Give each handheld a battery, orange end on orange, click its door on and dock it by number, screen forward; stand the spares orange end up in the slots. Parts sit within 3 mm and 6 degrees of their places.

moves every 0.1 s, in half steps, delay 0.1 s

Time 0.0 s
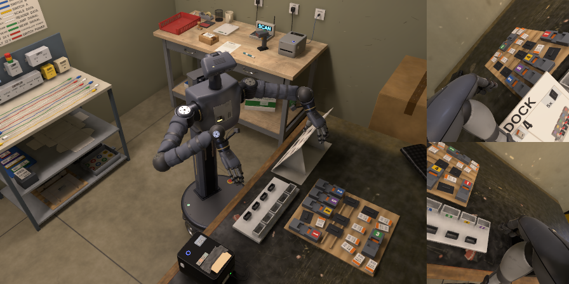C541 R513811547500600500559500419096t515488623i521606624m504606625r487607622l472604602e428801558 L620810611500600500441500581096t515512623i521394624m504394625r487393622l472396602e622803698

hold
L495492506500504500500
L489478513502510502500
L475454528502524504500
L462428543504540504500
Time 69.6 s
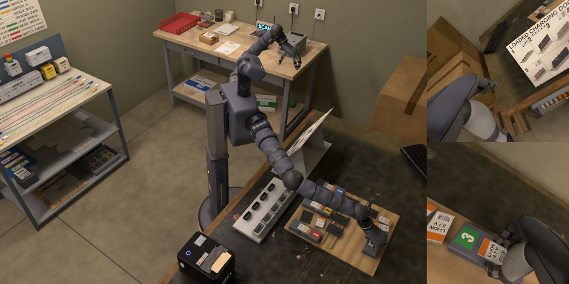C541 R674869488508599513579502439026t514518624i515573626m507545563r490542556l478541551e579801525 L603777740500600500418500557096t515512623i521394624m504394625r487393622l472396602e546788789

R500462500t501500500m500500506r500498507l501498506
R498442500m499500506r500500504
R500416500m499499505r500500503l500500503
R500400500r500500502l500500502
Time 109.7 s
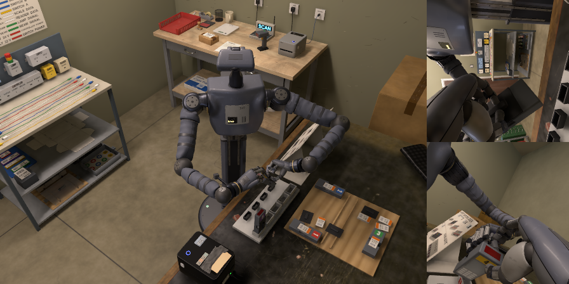C541 R542814543557561555559423525046t515516624i523577625m506577625r490540566l478539559e451818566 L556829556430565470549513414003t519467607i518443609m506455563r490457556l478458551e650788607

R517518516t500504500i501496500m500496500
R511512511t500505500i501495500m500495500
R505508507i500495500m500495500
R502504504t500504500i500495500m500495500
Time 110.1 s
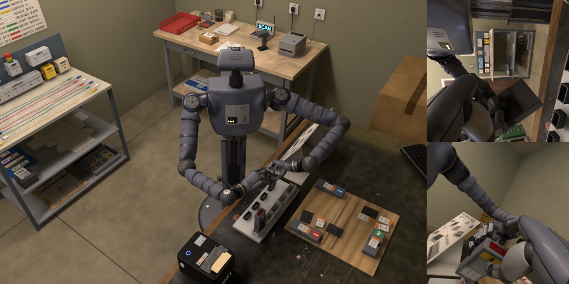C541 R546817546556559557558422524038t515520624i524573625m506573625r490540566l478539559e455820567 L556829556430565470549513414003t519467607i518443609m506455563r490457556l478458551e650788607

Rt500503500i500495500m500495500
Rt500503500i500495500m500495500
Rt500503500i500495500m500495500
Rt500504500i500495500m500495500
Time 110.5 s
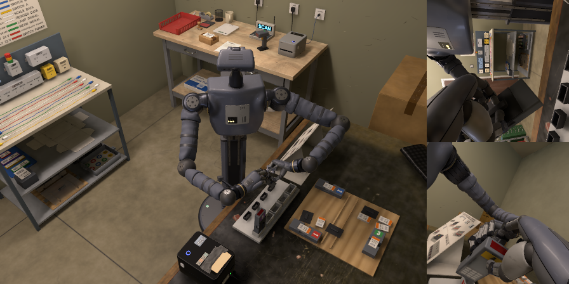C541 R546818546557559557558422524029t515524624i524567625m506567625r490540566l478539559e455820567 L556829556430565470549513414003t519467607i518443609m506455563r490457556l478458551e650788607

Rt500504500i500495500m500495500
Rt499500500i500499500m500499500
Rt501515496i499493498m500494497r500500499l501500499
Rt503529490i498487495m499488494r500500497l501500497
Rt504538484i497482493m499483492
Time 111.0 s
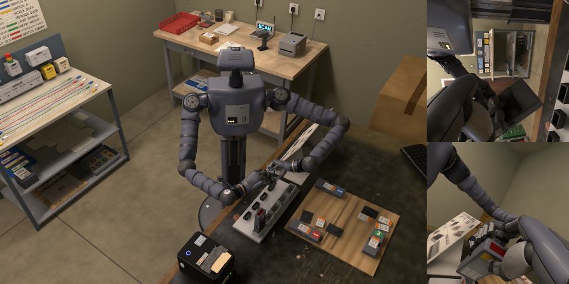C541 R546818546557559557558422524024t515525624i524564626m506564625r490540566l479539559e455820567 L556829556430565470549513414003t519467607i518443609m506455563r490457556l478458551e650788607

Ri497482493m499483492r500500497l501500497 Lt500487493i503513492
Rt504537484i497481493m499482492r500500497l501500498 Lt500495498i501505498
Rl500500498 L500500500t500501500i500499500
Rr500500497l500500498 Lt500502500i500498500
